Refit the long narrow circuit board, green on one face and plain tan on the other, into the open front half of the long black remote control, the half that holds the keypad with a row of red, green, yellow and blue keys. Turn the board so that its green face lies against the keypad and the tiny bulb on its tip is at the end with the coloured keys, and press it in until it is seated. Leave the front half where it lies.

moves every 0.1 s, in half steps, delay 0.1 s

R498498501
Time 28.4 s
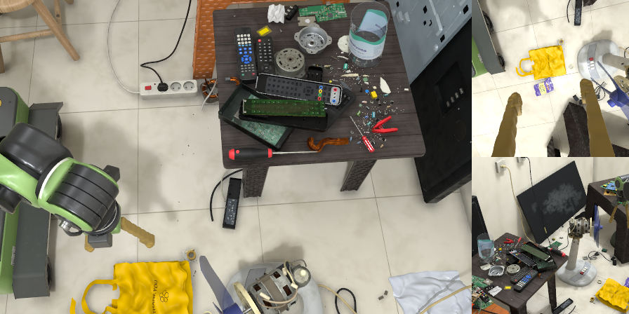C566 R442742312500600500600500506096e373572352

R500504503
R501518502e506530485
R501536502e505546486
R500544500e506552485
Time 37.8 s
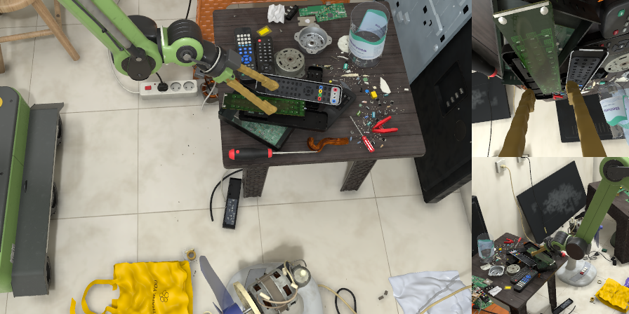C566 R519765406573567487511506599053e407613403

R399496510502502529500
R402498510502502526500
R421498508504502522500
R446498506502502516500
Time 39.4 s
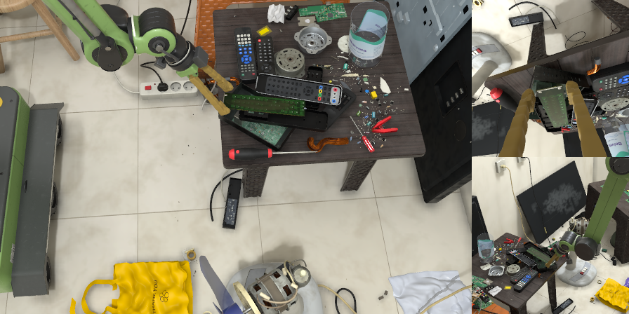C566 R494771408553584488512507599053e400604405

hold
hold
R500498500500498500492
hold
R499500498500500500500
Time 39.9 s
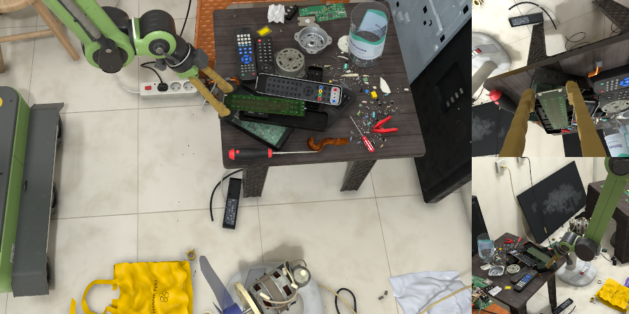C566 R494772408553584489511507599053e401605405

hold
hold
hold
R502478499502500496500
R506454498502500493500
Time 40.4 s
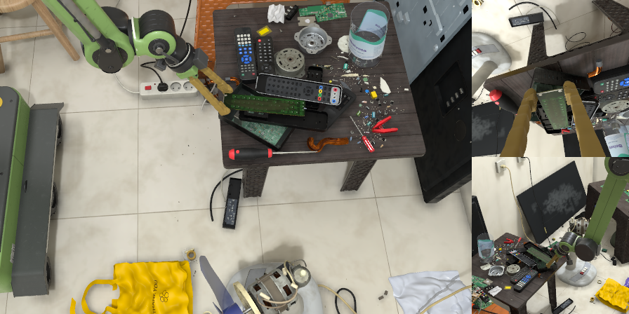C566 R494772408553584488511507599045e401605405

R510430497503500488500
R519416498505500481500
R526410498504500472500
R535414496501500466500
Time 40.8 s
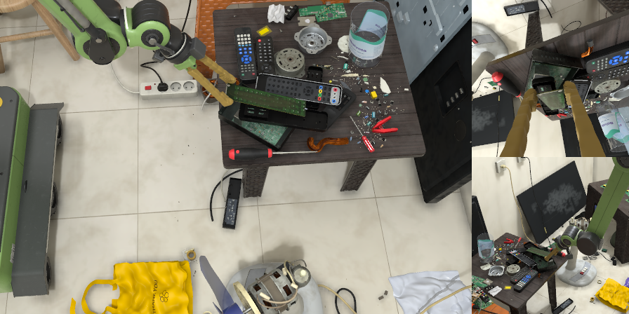C566 R496758408561579490512503599045e394596403

R542420495499500463500
R546428495498500461500
R550440496495502461500
R554444494494504459500
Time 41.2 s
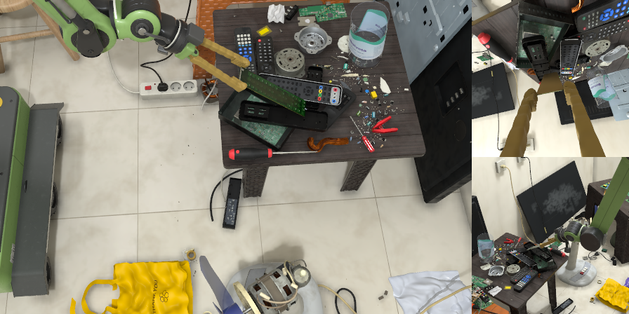C566 R505741407579561490512500599045e389591402

R555452496495506461500
R553460497495506461500
R553466500493506462500
R549468498493508465500
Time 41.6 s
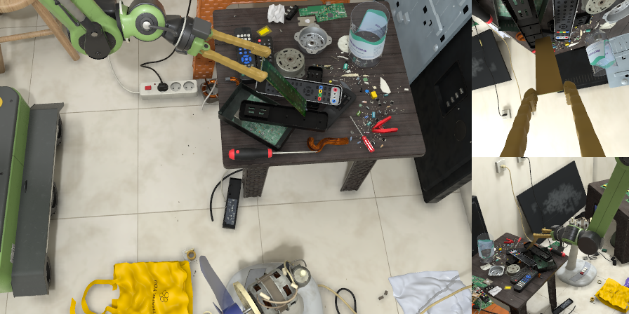C566 R516730407592536485516500599045e394596404

R543462500493512465500
R535456503493512468500
R526456505494512472500
R518460501494510476500
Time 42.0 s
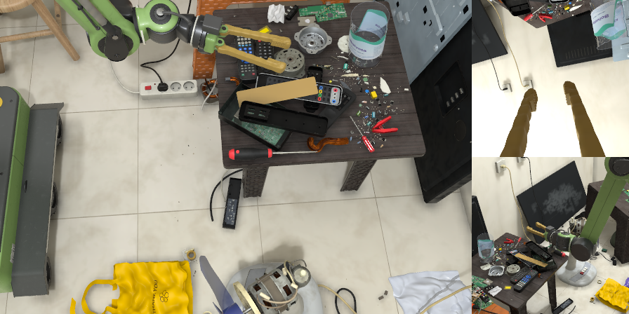C566 R525722407597512477523501597045e400604408

R511474501496506485500
R504488499
hold
hold
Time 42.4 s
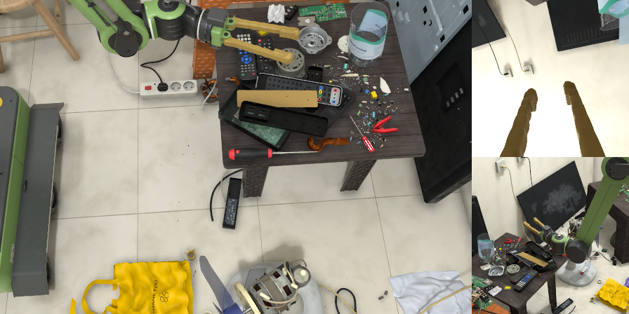C566 R528716408596501472528500596045e401607411

hold
R499500498499500498491
hold
hold
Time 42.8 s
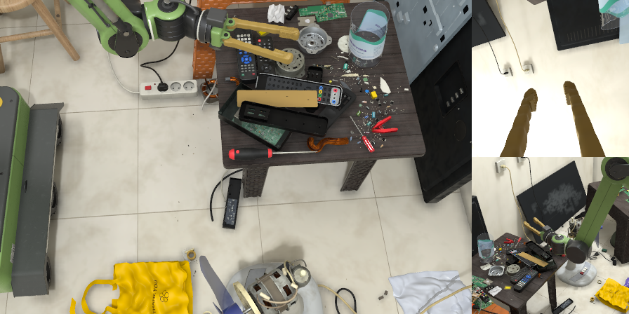C566 R528716408596500472528501596045e401607411

hold
hold
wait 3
R499504498516508498522
R495510496533518497500
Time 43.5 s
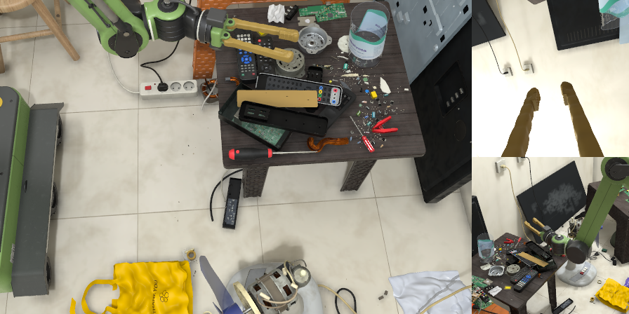C566 R528716408596500472528501596036e402608411

R489518496550530496500
R485524494564538494500
R483530498569542495500
R482532496571542493500
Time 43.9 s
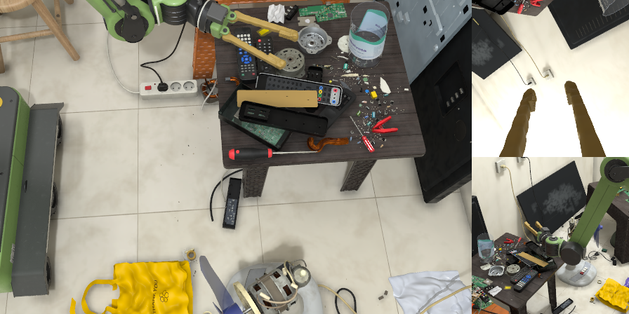C566 R526720407589510455546467583053e400607416

R479536499572542492500
R476542498574544494500
R474546500574544494500
R473548501574542494500
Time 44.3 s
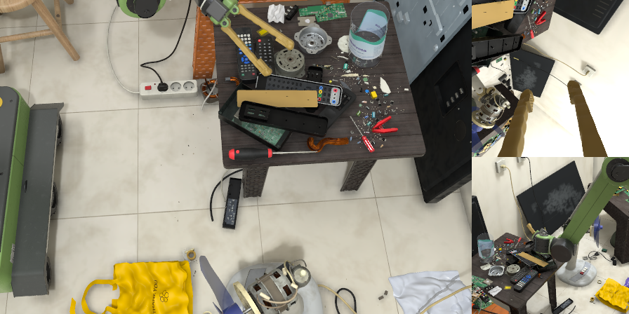C566 R521728407573534440562430536058e396604419

R473550501574540494500
R471552502574542494500
R472554504574542494500
R471554505574542494500
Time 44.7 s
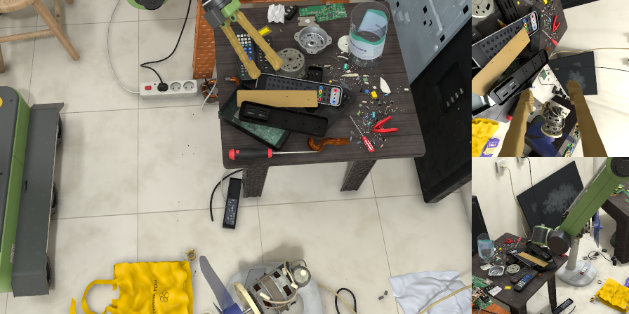C566 R515740408557563447559424474058e394600416

R471554505574540494500
R474552505574540494500
R474548505575542495500
R475546507574540494500
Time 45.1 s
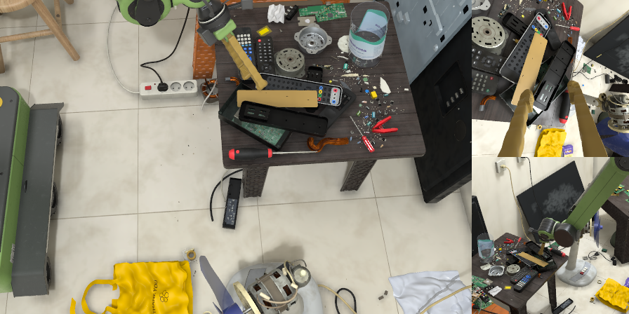C566 R508753409547585475535456417058e394597406

R476542506572540492500
R479538506568538493500
R485528504553528497500
R490518503537518499500
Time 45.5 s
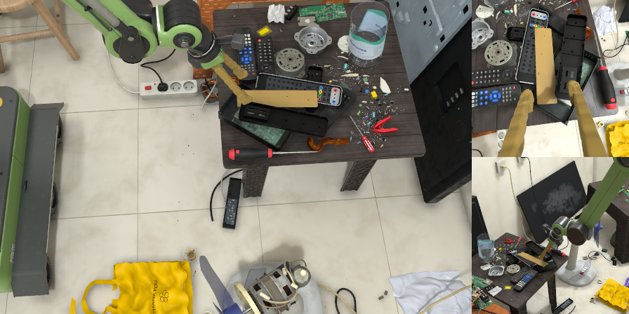C566 R504761411549587503509498400058e397599399

R494508499520510500500
hold
hold
R500500500
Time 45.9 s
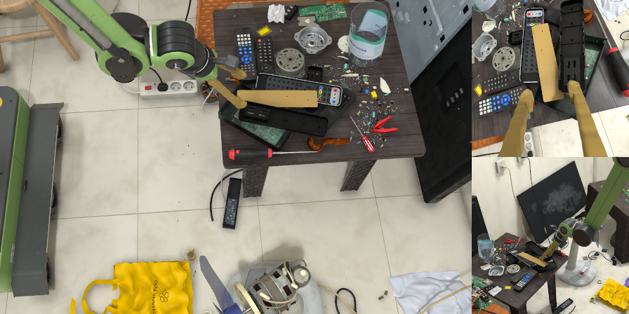C566 R503764411551585514500516401058e399601395

R500500500501502502500
R502502499506516505500
R503504498514530512500
R504506499521544517500
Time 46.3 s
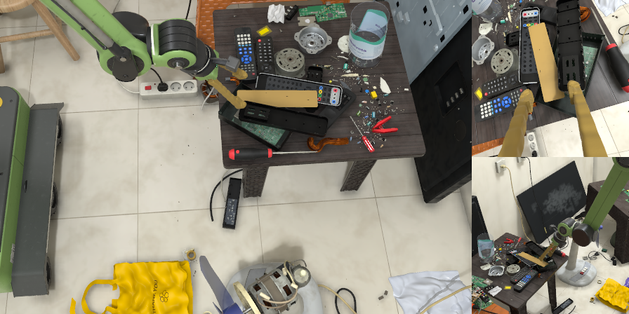C566 R503764411549586512491519402058e399601395

R504506499526552520500
R504506499527556522500
R506506498527556522500
R506506501527556522500
